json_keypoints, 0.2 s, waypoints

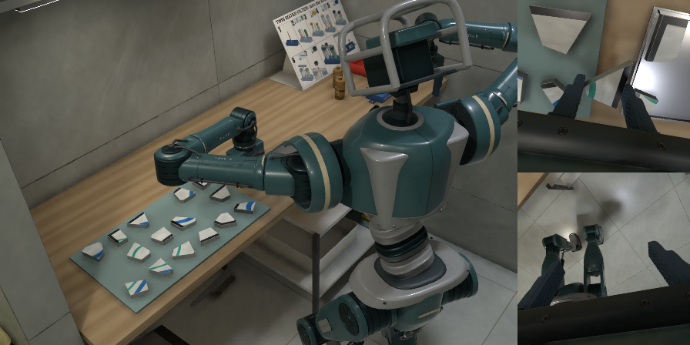R 293 -253 265, 0 0 -100, 0 -100 0, 110. L 403 248 60, 0 0 -100, 39 -92 0, 48. Base. Camera -832 646 1033, 76 -27 -59, -37 -93 -6
{"right": {"points": [292.6, -252.8, 385.0, 292.7, -187.9, 264.9, 292.6, -317.9, 265.0]}, "left": {"points": [403.1, 247.5, 179.7, 416.3, 216.7, 59.6, 390.2, 279.3, 59.8]}, "base": [0.0, 0.0, 0.000]}

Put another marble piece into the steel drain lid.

{"right": {"points": [292.6, -252.7, 384.9, 292.6, -187.6, 265.0, 292.5, -317.6, 264.9]}, "left": {"points": [405.7, 217.6, 179.8, 406.1, 187.1, 59.6, 405.9, 249.0, 59.9]}, "base": [-0.1, 0.0, 0.000]}
